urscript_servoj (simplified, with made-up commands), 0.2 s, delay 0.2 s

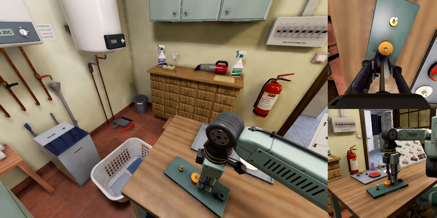R joints 70 100 -68 143 114 -95 -20, 495 21 902, 0 0 -100, 99 11 0, 28. Torso joints 608. Base. Camera 233 43 1355, 72 40 -57, 49 -87 0
servoj([1.2177, 1.7485, -1.1804, 2.4963, 1.9896, -1.6521, -0.3470])
rq_move(196)
set_torso([0.608])
set_base([0.000, 0.000, 0.0000])

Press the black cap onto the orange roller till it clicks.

servoj([1.2071, 1.8320, -0.9840, 2.3772, 2.1815, -1.7528, -0.3710])
set_base([0.000, 0.000, -0.0001])
